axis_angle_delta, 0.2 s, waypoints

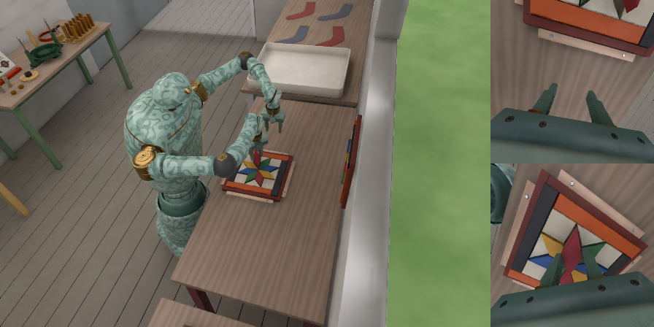R 443 93 79, 0 -1 -100, 71 70 -1, 37. L 481 282 89, 0 0 -100, -100 0 0, 56. Base. Camera 822 -946 1242, -26 62 -74, 95 30 -9

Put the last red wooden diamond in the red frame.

right position: 0.1 0.1 0.0; rotation: 0.82 -0.56 -0.16 0.1; gripper: 3.1
left position: 0.0 0.0 0.0
base: 0.0 0.0 0.0
